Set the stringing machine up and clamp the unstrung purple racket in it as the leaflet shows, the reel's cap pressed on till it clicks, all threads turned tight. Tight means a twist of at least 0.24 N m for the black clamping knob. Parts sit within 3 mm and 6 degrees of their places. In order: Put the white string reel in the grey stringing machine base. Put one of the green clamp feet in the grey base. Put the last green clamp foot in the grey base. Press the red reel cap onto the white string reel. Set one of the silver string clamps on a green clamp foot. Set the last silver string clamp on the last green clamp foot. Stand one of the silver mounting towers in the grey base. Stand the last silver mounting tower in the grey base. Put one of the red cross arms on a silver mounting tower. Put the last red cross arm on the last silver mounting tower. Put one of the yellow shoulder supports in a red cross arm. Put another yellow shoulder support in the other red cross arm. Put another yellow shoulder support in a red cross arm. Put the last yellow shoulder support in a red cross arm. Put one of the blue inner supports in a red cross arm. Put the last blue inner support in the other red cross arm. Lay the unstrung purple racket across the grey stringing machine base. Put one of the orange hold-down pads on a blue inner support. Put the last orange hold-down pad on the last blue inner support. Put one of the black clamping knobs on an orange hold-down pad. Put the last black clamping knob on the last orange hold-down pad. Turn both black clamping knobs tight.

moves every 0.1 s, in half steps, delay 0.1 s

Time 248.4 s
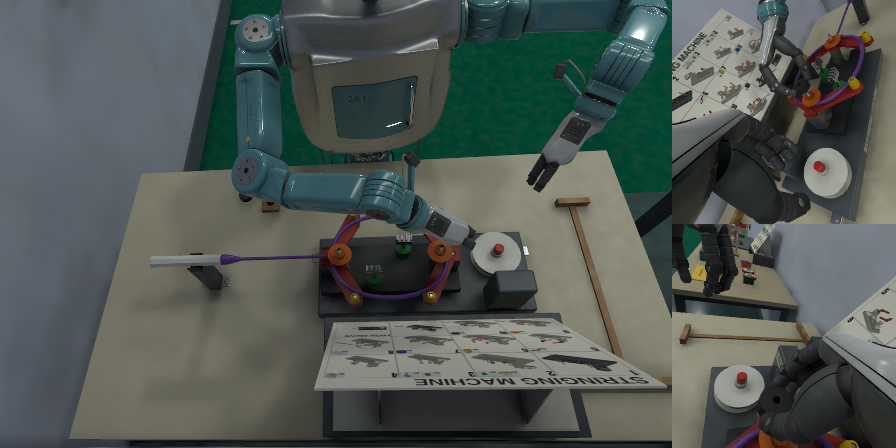C561 R542688342524591533581500441029t515525624i524569625m506569625e448668369 L589677366500600500563500578037t515479624i524428625m506427625e643645442

B502513479
B501505492
hold
hold
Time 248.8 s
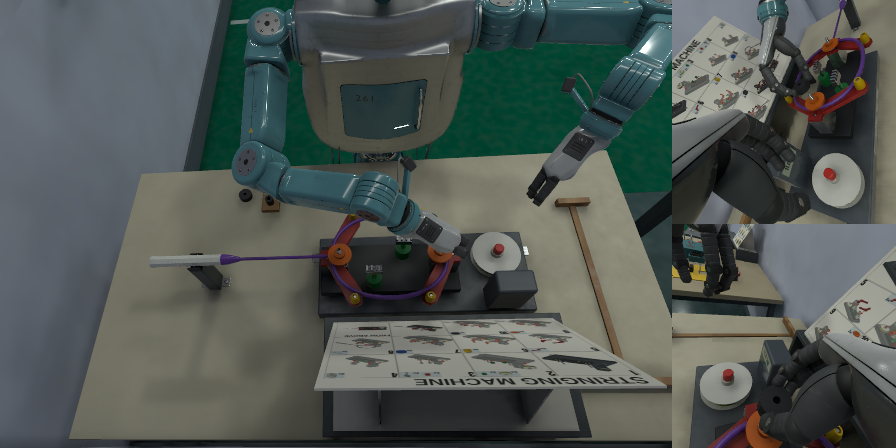C561 R539688339527591531576500435029t515525624i524569625m506569625e448668373 L588677359500600500568500573037t515479624i524428625m506427625e648645432

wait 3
R500500500
hold
hold
R497500499
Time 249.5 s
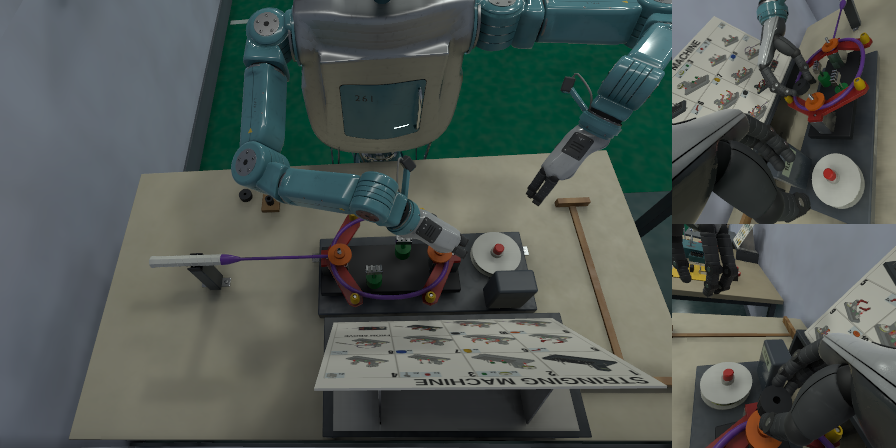C561 R539688339527591531576500435029t515525624i524569625m506569625e448668373 L588677360500600500568500573037t515479624i524428625m506427625e648645432

R495500498
hold
hold
hold
R501514502
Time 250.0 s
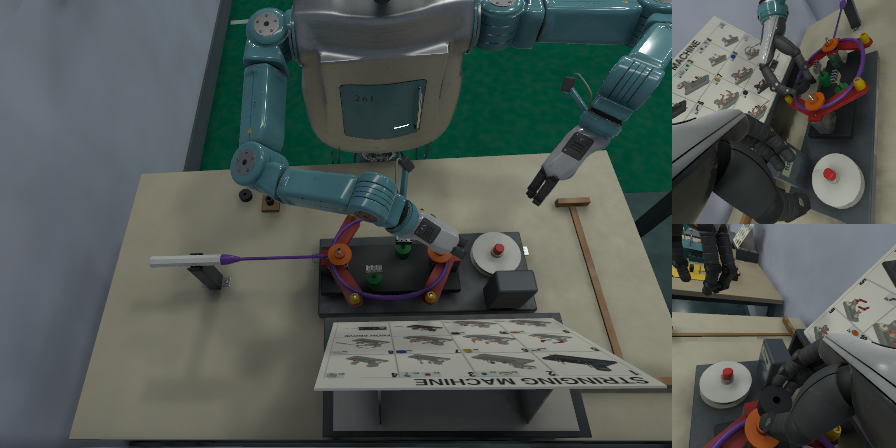C561 R539688339527591531576500435029t515525624i524569625m506569625e447668373 L588677360500600500568500573037t515479624i524428625m506427625e648645432

R501526502498500501500
R500526500
R500520500
R498516501
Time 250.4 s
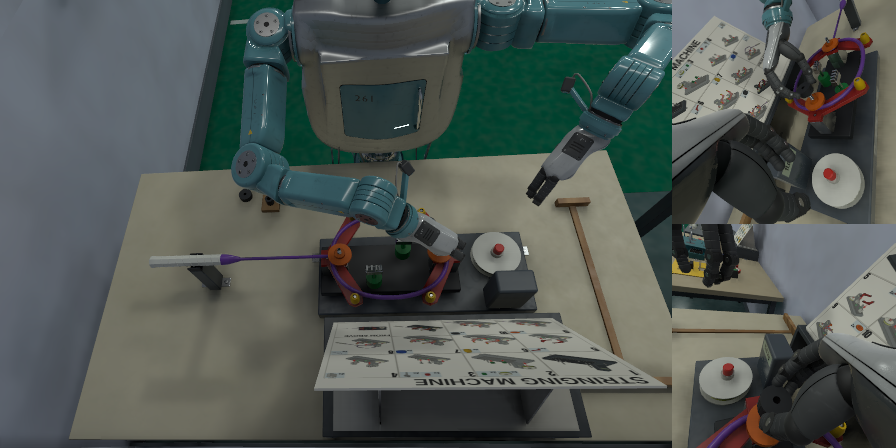C561 R539692339526592531576500435029t515525624i524569625m506569625e447670374 L588677360500600500568500573037t515479624i524428625m506427625e648645432

R498512501t502515496m500493498
R500510500
R500510500
hold
